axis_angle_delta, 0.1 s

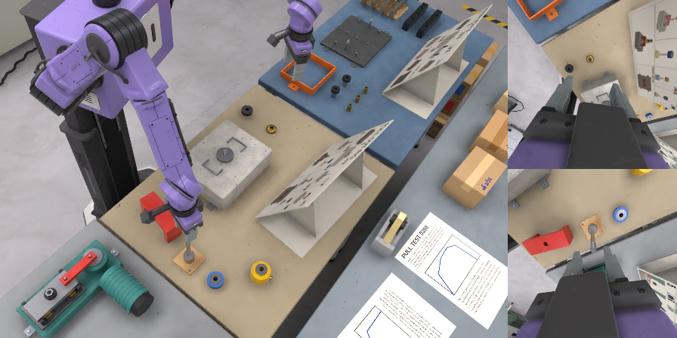R 424 -320 176, 0 0 -100, 86 -50 0, 42. L 484 260 283, 0 0 -100, 64 -77 0, 70. Base. Camera 716 -770 1237, -16 54 -82, 91 40 8

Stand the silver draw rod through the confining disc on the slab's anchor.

right position: 0.1 0.0 -0.2; rotation: 0.20 0.06 -0.98 0.1
left position: 0.0 0.0 0.0
base: 0.0 0.0 0.0
